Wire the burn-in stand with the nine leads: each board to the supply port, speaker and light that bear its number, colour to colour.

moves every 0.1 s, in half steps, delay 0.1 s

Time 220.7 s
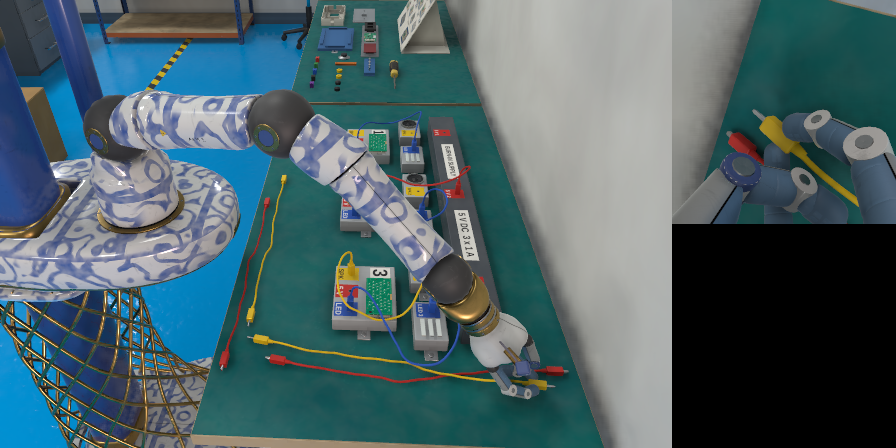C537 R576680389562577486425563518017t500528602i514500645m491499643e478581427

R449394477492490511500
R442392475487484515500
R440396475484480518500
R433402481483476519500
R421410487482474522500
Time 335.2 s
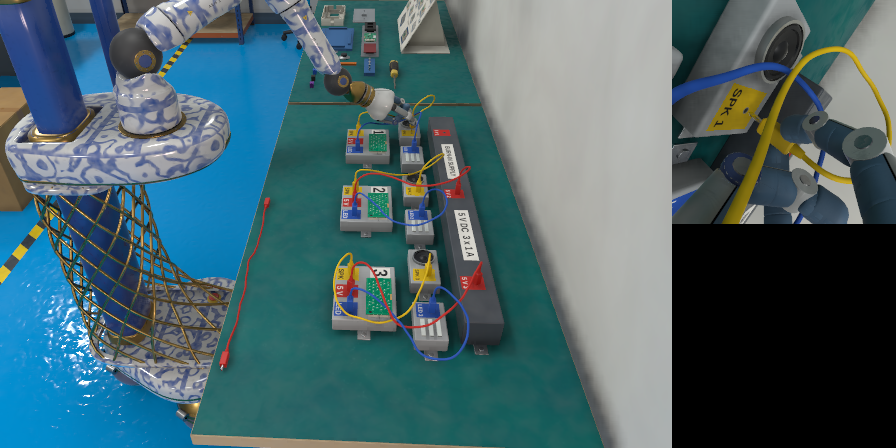C537 R550675604582554518555416503018t500529602i512499644m490499643e451575596

R500516500
R497518499
R497514499
R500508500
hold
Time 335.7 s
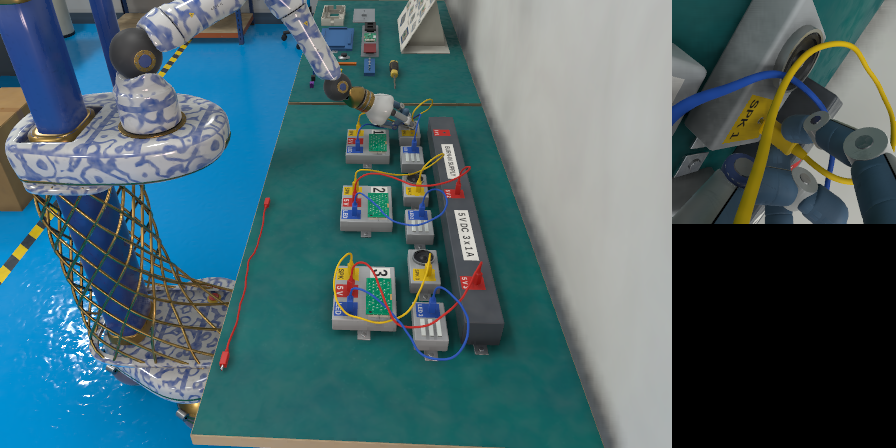C537 R550678604582554518554416503018t500528602i513500644m490501643e452578596

hold
hold
R501500502
R503494501
R503486501
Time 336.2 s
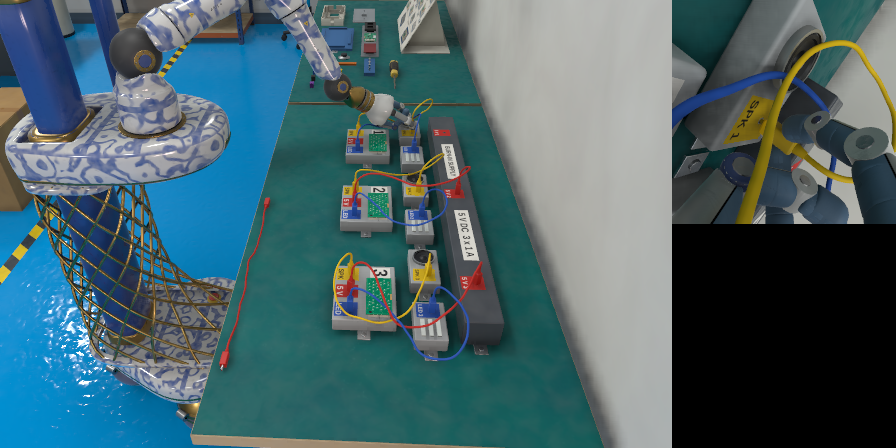C537 R550678604582554518555416503018t500529602i513499644m490500643e452578596

R503480501
R500474500e490484502
R497476499
R500486500
hold
